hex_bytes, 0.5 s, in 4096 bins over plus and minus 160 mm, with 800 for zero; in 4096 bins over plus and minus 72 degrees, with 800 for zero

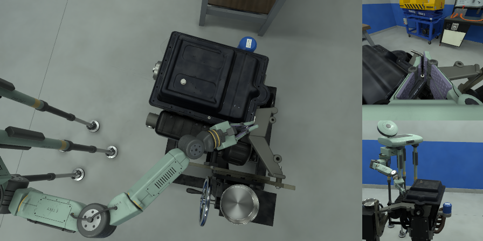R 249 870 128, 89 32 32, 34 0 -94, 4. Camera 1885, 0 99 17, 100 0 0

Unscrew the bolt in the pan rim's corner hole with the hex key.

816824802998801779FFF
